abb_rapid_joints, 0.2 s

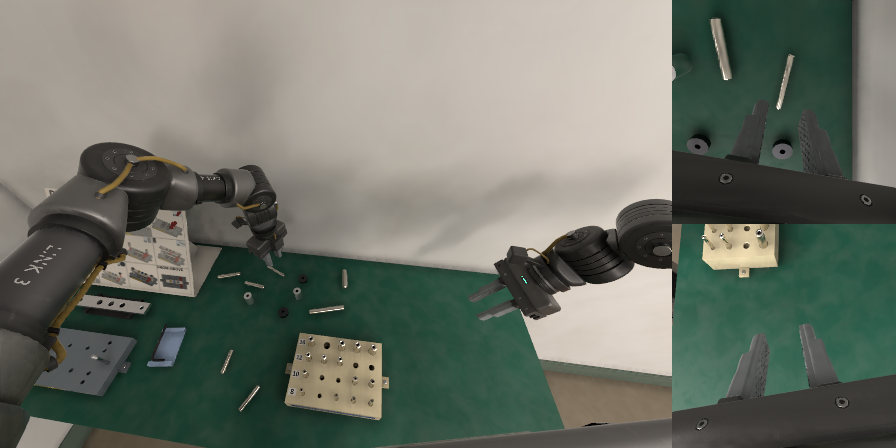R joints 101 80 -120 127 -48 15 -133, 350 -330 210, 0 58 -82, 100 0 0, 30. L joints 89 6 -128 65 -54 14 -153, 606 147 80, 0 0 -100, 81 -59 0, 30. Torso joints 851. Base. Camera 130 -7 727, 68 -5 -73, -8 -100 0
T_ROB_R: MoveAbsJ [101.4,79.6,-120.0,127.3,-48.3,15.1,-133.2], vmax, fine, tool0;
T_ROB_R: g_MoveTo 29.8;
T_ROB_L: MoveAbsJ [88.7,6.5,-128.1,64.9,-54.0,13.9,-152.6], vmax, fine, tool0;
T_ROB_L: g_MoveTo 29.7;
Set_torso [851.0];
Set_base [0.0,0.0,0.0];

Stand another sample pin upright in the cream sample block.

T_ROB_R: MoveAbsJ [101.4,79.6,-120.0,127.4,-48.4,15.0,-132.9], vmax, fine, tool0;
T_ROB_L: MoveAbsJ [88.8,6.6,-128.0,65.1,-54.0,13.8,-152.5], vmax, fine, tool0;
Set_base [0.1,0.0,0.0];
